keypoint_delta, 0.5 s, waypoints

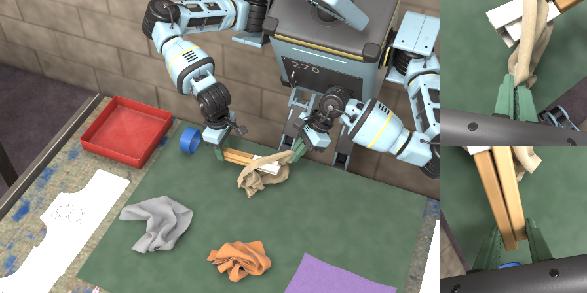R -30 1205 1029, 9 100 -3, -45 1 -89, 31. L 172 1200 1000, -46 87 -16, -32 0 95, 3. Base. Camera 2158, -3 75 66, 100 3 0

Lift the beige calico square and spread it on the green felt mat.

R500500500486500472514499528 L513500491498500504501500495 B500500500
